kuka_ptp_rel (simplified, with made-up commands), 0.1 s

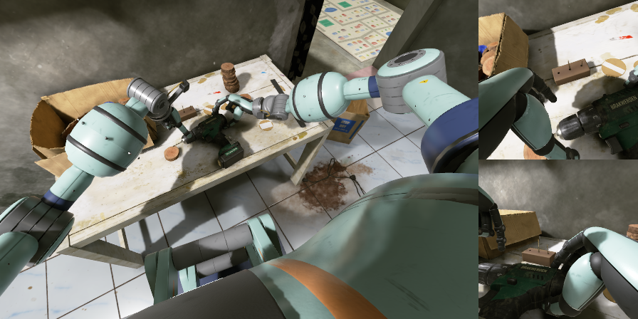R joints 70 39 -115 72 -123 -22 -120, 619 -129 38, 9 69 -72, 89 27 37, 42, tips 15 14 124, 24 72 126, 6 71 126, -10 43 55. L joints 45 13 -54 86 26 -85 76, 583 5 71, -16 -32 -93, -91 -31 27, 54, tips 16 0 124, 15 -94 125, 7 -43 74, -10 -40 66. Torso joints 185. Camera 111 -23 596, 49 -17 -85, -33 -95 0

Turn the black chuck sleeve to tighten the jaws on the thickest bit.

R: GRIP(27.2)
L: PTP_REL {A1 0.01, A2 -0.06, A3 0.10, A4 -0.12, A5 0.22, A6 0.08, A7 -0.10}
L: GRIP(66.3)
L: SET_thumb({thumb_x -0.3, thumb_y 2.4, thumb_z -0.7})
L: SET_index({index_x 0.1, index_y -2.7, index_z -1.0})
